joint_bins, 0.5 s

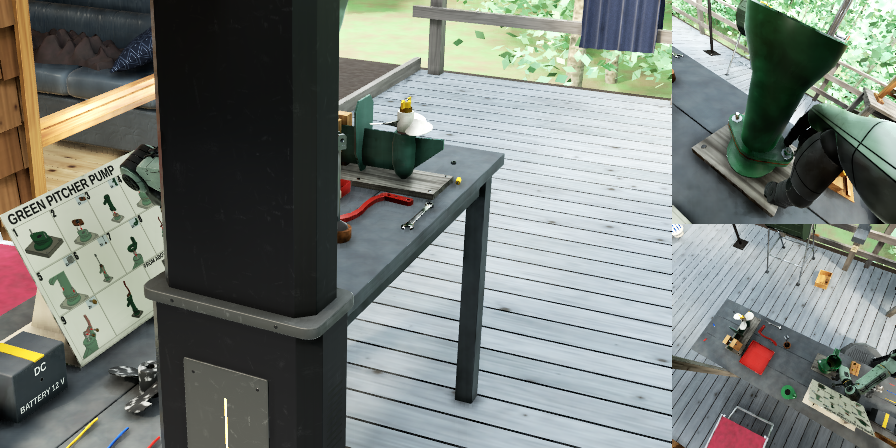R joints -65 24 53 -32 -101 149, 398 371 873, 24 4 -97, 20 -98 1, 46, tips 20 11 147, 19 101 149, 8 52 89, -13 48 80. Torso joints 843. Base. Camera -1212 -683 1761, 82 42 -38, 46 -89 1

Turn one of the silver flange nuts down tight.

126 139 112 131 133 133 102 128 128 128 128 128 128 128 128 128 128 128 128 128 128 128 128
